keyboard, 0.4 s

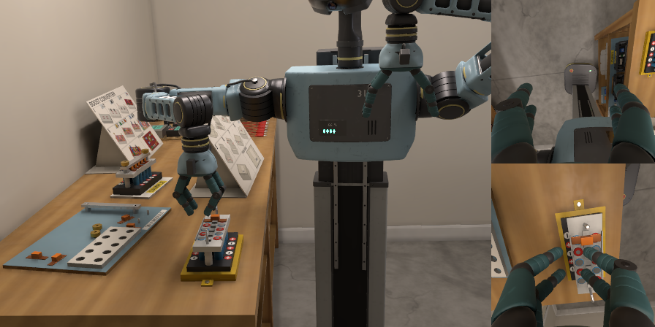R -123 412 1098, 0 100 0, 98 0 -20, 27, tips 19 -22 131, 19 22 131, -19 20 130, -19 -20 130. L 303 203 1051, 0 100 0, -98 0 20, 112, tips 19 66 131, 19 -66 131, -19 -66 131, -19 66 131. Base. Camera 1390, -1 28 96, 100 5 0

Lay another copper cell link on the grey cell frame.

R> a101 f7 s4 e26 x1
